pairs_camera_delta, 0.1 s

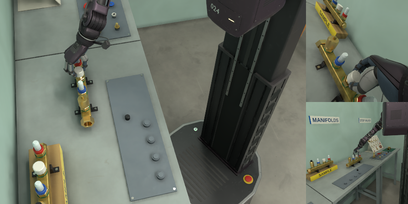R -264 -111 1337, -1 60 80, -82 46 -35, 25, tips 12 19 104, 20 57 106, 5 58 105, -8 35 47, -18 35 43. Base. Camera 1123, 0 -60 -80

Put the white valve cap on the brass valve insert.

position x=+0 y=+4 z=+4 rotation rx=-0.1 ry=+4.0 rz=+5.3 grip=-15 thumb thumb_x=+2 thumb_y=+18 thumb_z=-5 index index_x=-2 index_y=-9 index_z=-2 middle middle_x=+0 middle_y=-9 middle_z=-3 ring ring_x=+0 ring_y=+0 ring_z=+0 little little_x=+0 little_y=+0 little_z=+0 | base forward=+0 left=+0 turn_left=+0.0
